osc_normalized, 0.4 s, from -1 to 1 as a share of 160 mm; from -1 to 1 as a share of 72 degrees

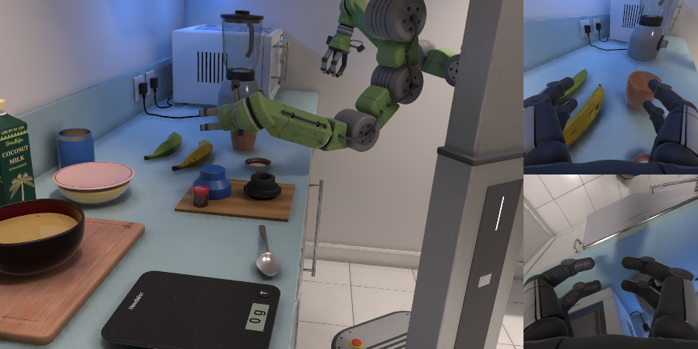R 594 -4 165, 5 26 -97, -56 81 18, 34, tips 18 -28 131, 18 22 131, -18 22 131, -18 -22 131. L 306 552 112, 94 -15 -30, -15 -99 1, 106, tips 19 61 147, 18 -61 146, -18 -61 146, -18 61 147. Base. Camera -882 1109 437, 82 -47 -34, -48 -88 4

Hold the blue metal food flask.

[-0.221, 0.019, 0.019, -0.104, -0.066, 0.429, 0.63, 0.000, 0.036, -0.004, 0.000, -0.017, -0.007, 0.000, -0.017, -0.007, 0.000, 0.017, -0.007, 0.041, 0.586, 0.106, 0.002, 0.019, 0.250, -0.69, 0.000, 0.000, 0.000, 0.000, 0.000, 0.000, 0.000, 0.000, 0.000, 0.000, 0.000, 0.000, 0.000, 0.000, 0.000]
